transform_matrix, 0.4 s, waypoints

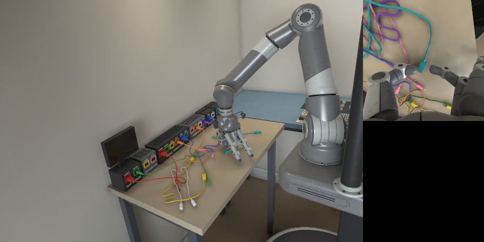R 443 23 23, -1 0 -100, -90 44 1, 26, tips 0 -26 158, 30 125 157, 0 24 160, -30 125 157. Base. Camera -143 940 653, 63 -67 -40, -76 -64 -13
matrix: -0.441 -0.897 -0.014 0.443 -0.897 0.441 0.003 0.023 0.003 0.014 -1.000 0.023; gripper: 0.026; thumb: 0.000 -0.026 0.158; index: 0.030 0.125 0.157; middle: 0.000 0.024 0.160; ring: -0.030 0.125 0.157
base: 0.000 0.000 0.000

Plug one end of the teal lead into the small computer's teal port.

matrix: -0.469 -0.883 -0.013 0.441 -0.883 0.469 0.012 0.022 -0.004 0.016 -1.000 0.003; thumb: 0.000 -0.025 0.157; index: 0.030 0.124 0.157; ring: -0.030 0.125 0.156
